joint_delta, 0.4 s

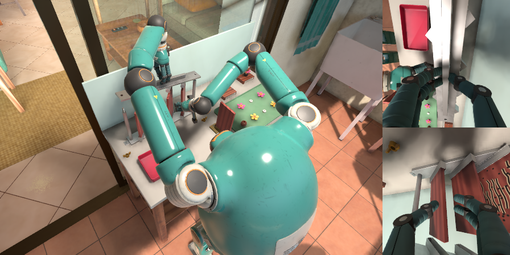R joints 114 38 -100 121 47 -87 34, 501 -39 970, 75 -10 -65, 13 99 1, 28, tips 0 -23 145, 12 22 147, -12 22 147. L joints 127 30 -97 48 -56 98 46, 558 40 1118, -8 1 -100, 99 7 -8, 6, tips 0 11 145, 12 -12 146, -12 -12 147. Torso joints 464. Base. Camera -167 390 1746, 52 -38 -77, -54 -84 5

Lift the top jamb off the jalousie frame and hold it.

R492525491472484535465499t500500500i500500500m500500500 L488535524513521489478494t500468479i500525486m500527485 B500500500
